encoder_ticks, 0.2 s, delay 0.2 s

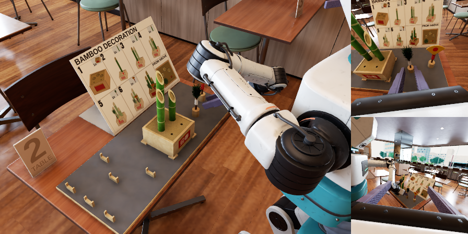R joints -22 55 64 104 -36 90 -50, 326 -385 1084, 45 89 -7, 89 -45 -2, 128. L joints 95 -10 -118 93 -124 98 136, 500 1 794, 70 37 -61, 47 -88 0, 30. Torso joints 255. Base. Camera -74 598 1464, 58 -46 -67, -61 -79 0
1803,2668,2771,3230,1636,3072,1482,128,3127,1930,710,3103,634,3166,3599,30,255,0,0,2048

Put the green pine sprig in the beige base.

1803,2668,2771,3230,1636,3072,1482,128,3124,1930,706,3101,629,3160,3596,30,255,0,0,2048
